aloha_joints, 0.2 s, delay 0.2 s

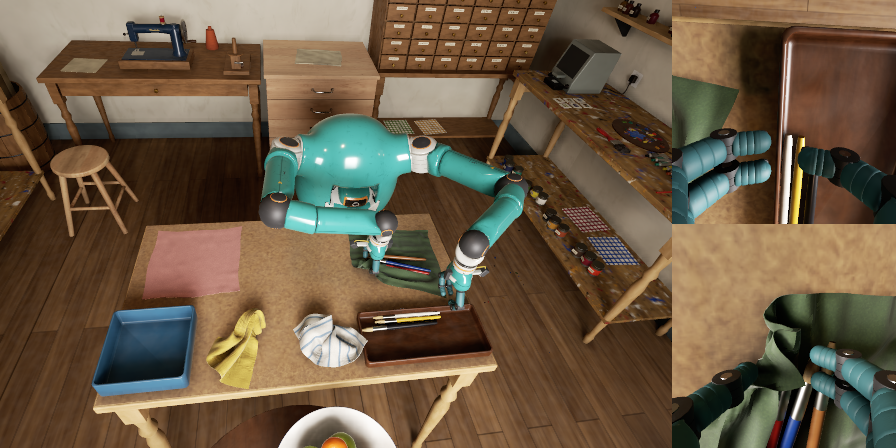R joints 122 38 -84 105 -70 81 91, 371 26 27, -23 0 -97, -97 1 23, 41, tips 0 -29 145, 12 28 147, -12 29 147. L joints 113 67 -75 91 -82 90 50, 565 215 70, 0 -1 -100, 100 0 0, 18, tips 0 18 129, 12 -17 131, -12 -17 131. Torso joints 372. Base. Camera 1189 -264 1000, -71 14 -69, 13 99 7
[1.973, 1.175, -1.314, 1.590, -1.425, 1.565, 0.867, 0.14, 0.000, 0.018, 0.129, 0.012, -0.017, 0.131, -0.012, -0.017, 0.131, 2.134, 0.669, -1.472, 1.834, -1.221, 1.406, 1.586, 0.32, 0.000, -0.029, 0.145, 0.012, 0.028, 0.147, -0.012, 0.029, 0.147, 0.372, 0.000, 0.000, 0.000]

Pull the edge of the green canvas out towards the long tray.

[1.973, 1.175, -1.314, 1.590, -1.425, 1.565, 0.867, 0.14, 0.000, 0.018, 0.129, 0.012, -0.017, 0.131, -0.012, -0.016, 0.131, 2.128, 0.668, -1.467, 1.824, -1.203, 1.413, 1.575, 0.23, 0.000, -0.024, 0.145, 0.012, 0.022, 0.146, -0.012, 0.023, 0.147, 0.372, 0.000, 0.000, 0.000]
